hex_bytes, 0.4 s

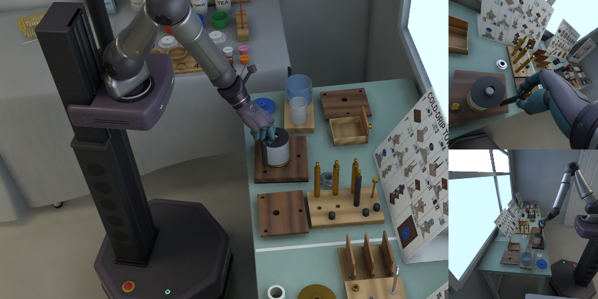R -18 1314 1307, 0 100 0, 80 0 -60, 11, tips 15 34 125, 24 59 125, 6 61 125, -10 42 58, -22 41 52. Base. Camera 1490, -7 72 69, 99 10 0

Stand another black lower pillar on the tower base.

7F17FB7F9800800800FFF800800800800800800800800800800800800800800800800800800
